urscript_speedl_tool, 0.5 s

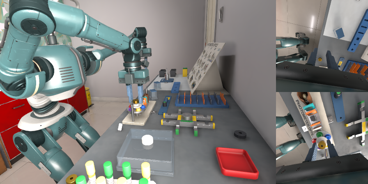R -26 210 593, 0 100 0, 92 0 -40, 33. L 18 143 960, -1 100 1, 95 1 -30, 30. Base. Camera 290, -2 29 96, 100 8 0

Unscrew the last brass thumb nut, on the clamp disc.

speedl(in_tool([0.000, 0.000, 0.000, 0.00, 0.00, 0.01]), a=5) # right
rq_move(255) # right
speedl(in_tool([0.000, 0.000, 0.000, 0.00, 0.00, 0.00]), a=5) # left
rq_move(186) # left
set_base([0.000, 0.000, 0.000])
